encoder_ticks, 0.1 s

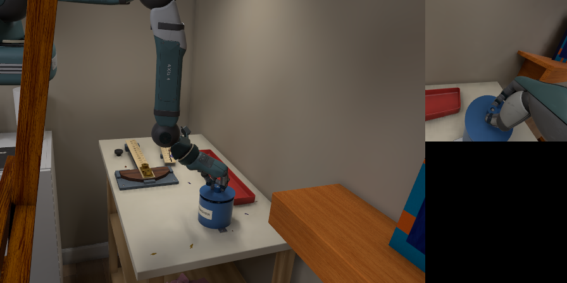R joints 17 76 104 -48 35, 575 -126 114, 34 25 -91, 71 -70 8, 7, tips 15 30 124, 15 60 126, 6 45 63. Torso joints 936. Camera 166 -987 618, 38 86 -36, 92 -37 8
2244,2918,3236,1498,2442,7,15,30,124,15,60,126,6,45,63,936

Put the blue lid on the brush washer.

2244,2934,3224,1495,2442,0,18,48,118,19,41,119,6,44,63,936
